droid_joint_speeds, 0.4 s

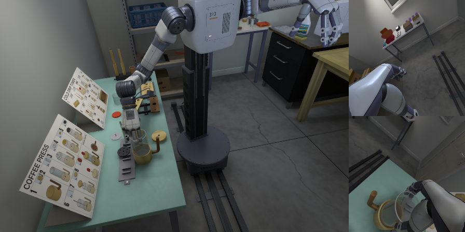R joints -24 28 46 111 45 -71 -11, 339 -559 146, 0 0 -100, 97 -26 0, 67, tips 15 5 124, 24 87 125, 6 87 125, -10 42 56, -22 42 51. L joints 105 12 -74 80 66 -97 63, 609 -10 545, 0 0 -100, -100 0 0, 96, tips 15 12 123, 21 -106 124, 4 -106 125, -13 -107 122, -28 -104 102. Torso joints 779. Base. Camera 1015 -647 776, -72 29 -63, 43 90 -8

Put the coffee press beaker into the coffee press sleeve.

[0.01, -0.04, -0.05, -0.08, -0.03, 0.10, -0.05, 0.45, 0.000, 0.000, 0.000, 0.000, 0.000, 0.000, 0.000, 0.000, 0.000, 0.000, 0.000, 0.000, 0.000, 0.000, 0.000, 0.00, 0.00, 0.00, 0.00, 0.00, 0.00, 0.00, 0.00, 0.000, 0.000, 0.000, 0.000, 0.000, 0.000, 0.000, 0.000, 0.000, 0.000, 0.000, 0.000, 0.000, 0.000, 0.000, 0.000, 0.000, 0.000, 0.000]
